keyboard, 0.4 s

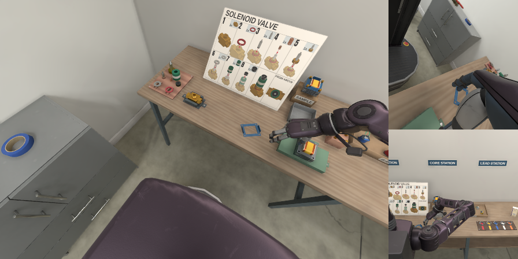R 321 467 220, 4 100 8, -98 2 18, 81, tips 12 -8 103, 20 87 105, 6 87 105, -8 34 55, -18 33 50. Base. Camera 1238, 0 87 50, 100 0 0

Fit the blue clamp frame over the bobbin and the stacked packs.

> a65 f20 w66 k4 q11 j1 x1
